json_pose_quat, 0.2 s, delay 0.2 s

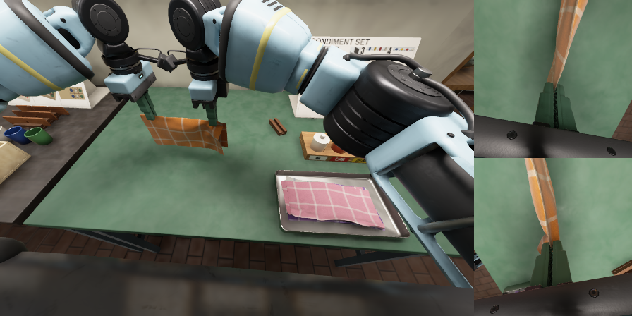R 547 93 179, 0 0 -100, 100 -4 0, 2. L 559 273 179, -1 0 -100, -100 5 1, 2. Base. Head 4 52. Camera 205 4 455, 61 4 -79, 7 -100 0
{"right": {"position": [0.547, 0.093, 0.179], "rotation": [0.002, 0.721, 0.693, -0.001], "gripper": 0.002}, "left": {"position": [0.559, 0.273, 0.179], "rotation": [0.002, 0.689, -0.725, -0.004], "gripper": 0.002}, "base": [0.000, 0.000, 0.000], "head": [0.069, 0.909]}

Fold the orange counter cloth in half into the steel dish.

{"right": {"position": [0.547, 0.094, 0.179], "rotation": [0.002, 0.722, 0.692, -0.002], "gripper": 0.003}, "left": {"position": [0.559, 0.274, 0.178], "rotation": [0.003, 0.689, -0.725, -0.004], "gripper": 0.003}, "base": [-0.048, -0.052, 0.000]}
